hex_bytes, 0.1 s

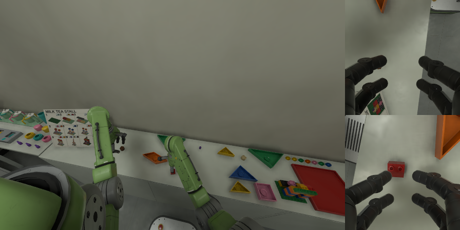R 8 749 310, 0 100 0, -19 0 98, 27, tips 19 -22 147, 18 21 146, -18 21 147, -18 -21 147. L -318 604 361, 0 100 1, -18 1 -98, 42, tips 19 29 146, 18 -29 146, -18 -29 146, -18 29 147. Base. Camera 820, 0 70 72, 100 0 0

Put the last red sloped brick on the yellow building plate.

7F67D68437FE80D853C82800800800800800800800800800800800800800800800800800800AA6800800800800800800800800800800800800800800800
